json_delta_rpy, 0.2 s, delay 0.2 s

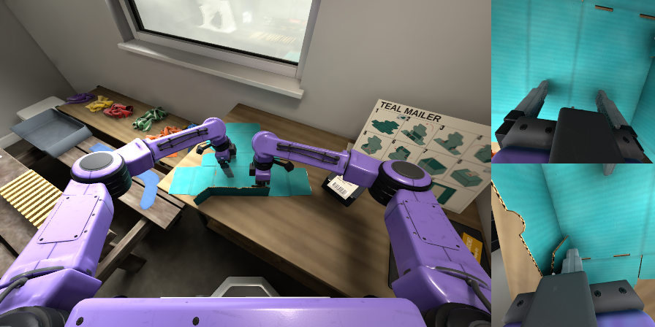R 476 -59 33, -15 0 -99, 99 -5 -15, 0. L 597 62 18, -1 -24 -97, -100 5 0, 94. Base. Head 0 52. Camera 122 1 635, 62 0 -79, 0 -100 0

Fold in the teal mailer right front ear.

{"right": {"position": {"x": 17.0, "y": -10.9, "z": -2.7}, "rotation": {"roll": 0.2, "pitch": -2.8, "yaw": 0.0}}}
